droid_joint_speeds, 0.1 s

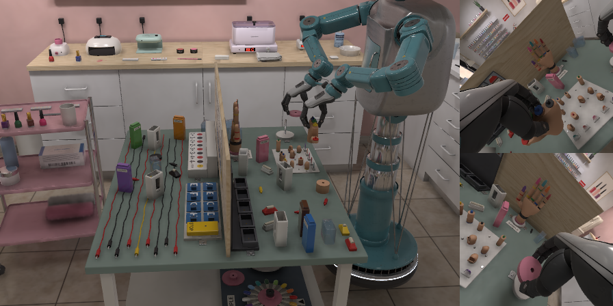R joints 77 14 -112 107 30 -81 109, 411 -12 148, 0 0 -100, 100 0 0, 50, tips 15 12 125, 21 76 126, 4 76 125. L joints 65 69 -93 136 24 -68 82, 376 252 203, 0 0 -100, -100 0 0, 25, tips 15 -25 124, 22 -64 125, 4 -65 125. Torso joints 416. Base. Camera 680 1920 921, 1 -89 -45, -100 -1 0

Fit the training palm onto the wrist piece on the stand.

[0.00, 0.00, 0.00, 0.02, -0.01, -0.02, 0.01, 0.64, 0.000, 0.000, 0.000, 0.000, 0.000, 0.000, 0.000, 0.000, 0.000, -0.01, 0.01, 0.00, 0.03, -0.02, -0.01, 0.01, 0.90, 0.000, 0.000, 0.000, -0.001, 0.009, -0.013, 0.000, 0.000, 0.000, 0.000, 0.040, -0.138, 0.10]
